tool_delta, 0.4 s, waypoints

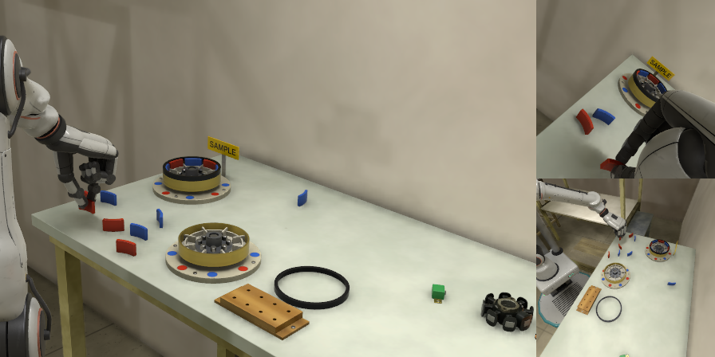R -362 631 1424, 4 100 6, 62 -7 78, 0, tips 22 55 176, 24 78 177, 9 62 94, -14 58 83, -31 58 75. Base. Camera 1544, 1 37 93, 100 -4 0

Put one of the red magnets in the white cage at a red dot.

R422524467501503449500t502510497i501491497m500501496r499502496l500501498 B500500500
